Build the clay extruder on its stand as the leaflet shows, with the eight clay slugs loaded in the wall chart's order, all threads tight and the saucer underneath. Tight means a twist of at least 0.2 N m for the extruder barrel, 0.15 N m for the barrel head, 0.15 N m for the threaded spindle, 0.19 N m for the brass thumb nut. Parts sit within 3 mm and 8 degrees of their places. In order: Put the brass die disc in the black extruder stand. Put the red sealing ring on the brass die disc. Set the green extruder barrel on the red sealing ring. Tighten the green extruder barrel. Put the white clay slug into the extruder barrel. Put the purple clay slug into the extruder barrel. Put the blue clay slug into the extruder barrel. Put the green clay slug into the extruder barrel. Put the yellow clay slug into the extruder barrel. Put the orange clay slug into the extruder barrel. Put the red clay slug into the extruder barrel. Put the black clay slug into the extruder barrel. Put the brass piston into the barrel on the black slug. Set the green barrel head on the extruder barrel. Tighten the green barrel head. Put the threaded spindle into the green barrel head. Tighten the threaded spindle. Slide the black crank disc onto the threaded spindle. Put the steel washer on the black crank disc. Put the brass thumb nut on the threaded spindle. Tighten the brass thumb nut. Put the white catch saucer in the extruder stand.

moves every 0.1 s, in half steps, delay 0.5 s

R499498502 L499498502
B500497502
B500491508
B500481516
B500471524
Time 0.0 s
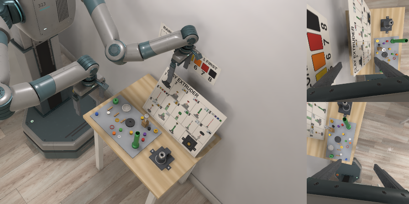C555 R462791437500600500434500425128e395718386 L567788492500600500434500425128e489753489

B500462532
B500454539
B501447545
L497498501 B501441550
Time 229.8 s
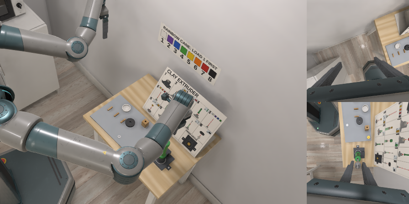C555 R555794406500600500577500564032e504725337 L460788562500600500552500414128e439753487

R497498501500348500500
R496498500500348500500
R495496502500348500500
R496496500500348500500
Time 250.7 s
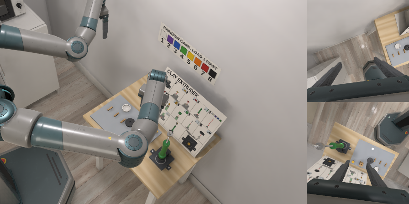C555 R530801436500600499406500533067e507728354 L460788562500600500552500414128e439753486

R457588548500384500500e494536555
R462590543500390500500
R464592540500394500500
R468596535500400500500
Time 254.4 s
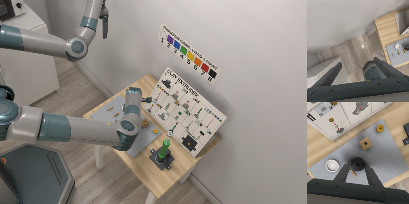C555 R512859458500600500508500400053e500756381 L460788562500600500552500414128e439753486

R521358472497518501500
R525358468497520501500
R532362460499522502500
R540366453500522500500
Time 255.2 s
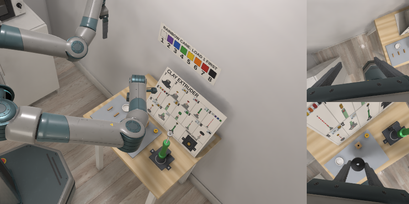C555 R516826453500600500495500400053e507736370 L460788562500600500552500414128e439753486

R568398420497526501500
R571404415498524499500
R575412410498524499500
R578422405500522500500
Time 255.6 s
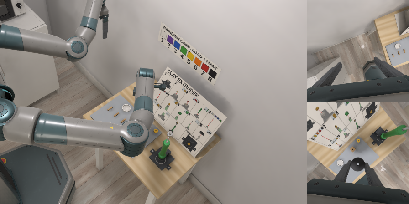C555 R524806445501600501482501402053e508725360 L460788562500600500552500414128e439753486

R583432403500522500500
R585442400500520500500
R584456402498518499500
R581472404498516499500
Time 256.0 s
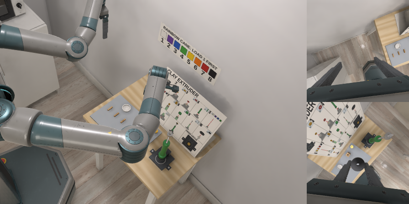C555 R535790432500600500469500405053e507718350 L460788562500600500552500414128e439753486

R566494419499512497500
R554510434499510497500e498502490
R535522457
R519524476
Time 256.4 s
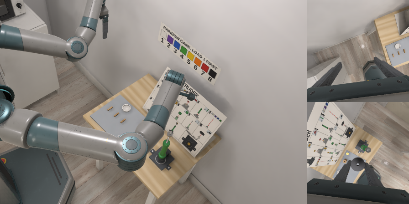C555 R547781419499600501459500409053e506714344 L460788562500600500552500414128e439753486

R505518489
hold
hold
hold
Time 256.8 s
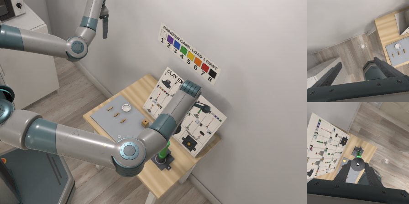C555 R560779404500600500452500412053e505714339 L460788562500600500552500414128e439752486

hold
hold
R491498504
R488498505
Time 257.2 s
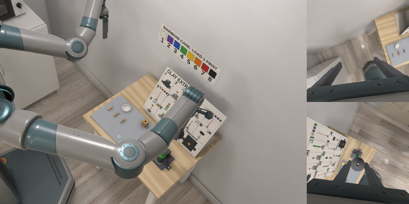C555 R562782402500600500451500413053e504715338 L460788562500600500552500414128e439752486

R485498508
R485498508
R485498508
R485498508
R485498508
R485498508
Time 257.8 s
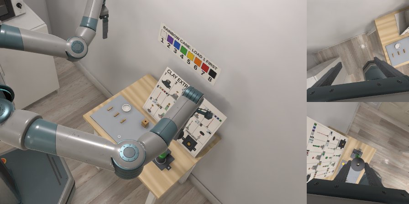C555 R561782402500600500451500413053e504715338 L460788562500600500552500414128e439752486

R484498505
R483498507
R483498507
R485498508
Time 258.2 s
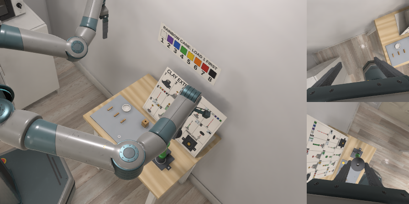C555 R559782404500600500451500413053e504715337 L460788562500600500552500414128e439752486

R486500506
R486500506
R487502507
R490504506
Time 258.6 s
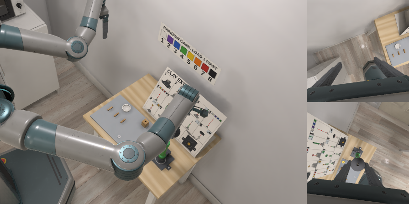C555 R557783405500600500451500413053e504715337 L460788562500600500552500414128e439752486

R494508504500502500500
R495510502
R496512500
R496512500500500500500
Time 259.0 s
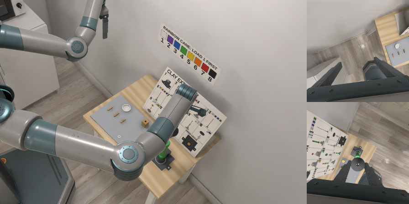C555 R555783405500600500451500413053e504715337 L460788562500600500552500414128e439752486

R496512500
R496512500
R497514501
R497514501
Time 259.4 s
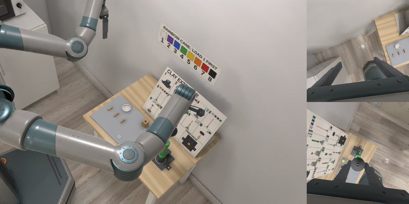C555 R555784406500600500451500413053e504716337 L460788562500600500552500414128e439752486

R497512501
R497512501
R497512501
R497510501
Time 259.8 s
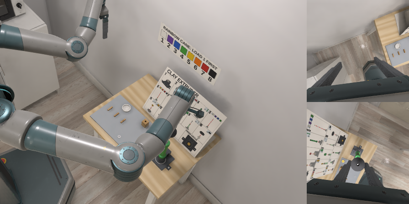C555 R555787406500600500451500413053e504717337 L460788562500600500552500414128e439752486

hold
R497496501
hold
hold
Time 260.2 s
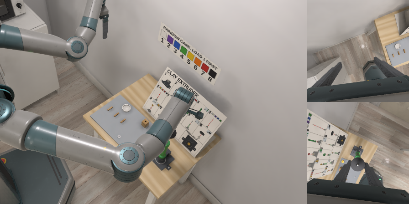C555 R555790406500600500451500413053e504718337 L460788562500600500552500414128e439752486

hold
R496496500
hold
R496498500500500500510
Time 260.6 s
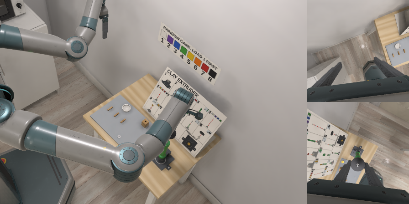C555 R555790406500600500451500413053e504718337 L460788562500600500552500414128e439752486

R496498500500500500509
hold
hold
hold
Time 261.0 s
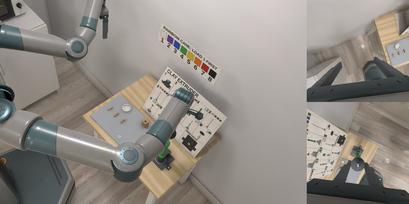C555 R555790406500600500451500413053e504718337 L460788562500600500552500414128e439752486

hold
R497478501500498500500
R494460504500496500500
R472450515500492500500
R445458528500488500467
R417490543500484500500
R400524550500482500500
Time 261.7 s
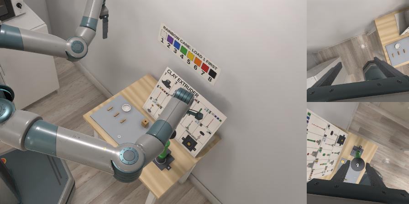C555 R555790406500600500451500413062e504718337 L460788562500600500552500414128e439752486

R393556555500480500500
R393574555500478500500
R397584553500476500500
R400590550499474502500
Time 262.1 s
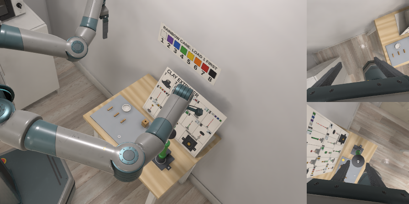C555 R550784408500600500455500411036e504716336 L460788562500600500552500414128e439752486

R404594547502472501500e506542532
R408598547502472501500
R411602546502472501500
R415606544500474500500
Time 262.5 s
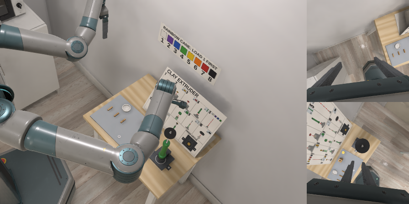C555 R536791416501600500463500407029e504719336 L460788562500600500552500414128e439752486

R421610540500474500500
R424614538500474500500
R431620534502476501500
R439622532502478501500
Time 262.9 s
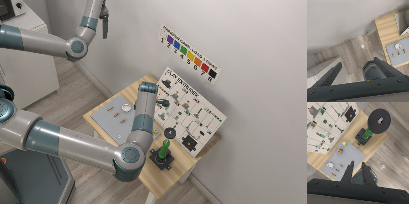C555 R520808424501600500479500402029e505728342 L460788562500600500552500414128e439752486

R449622525500480500500
R459616519500482500500
R470602514501486498500
R480586508501490498500
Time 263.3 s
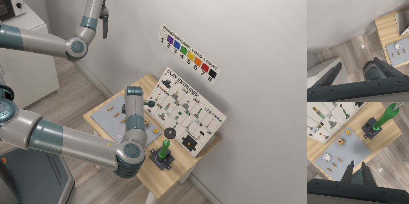C555 R508826430500600499493499400029e505738349 L460788562500600500552500414128e439752486

R488564505
R492544503
R496524500500498500500
hold
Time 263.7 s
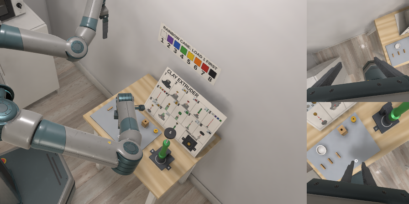C555 R500845434500600499504499400029e503749355 L460788562500600500552500414128e439752486

hold
hold
hold
R499500502
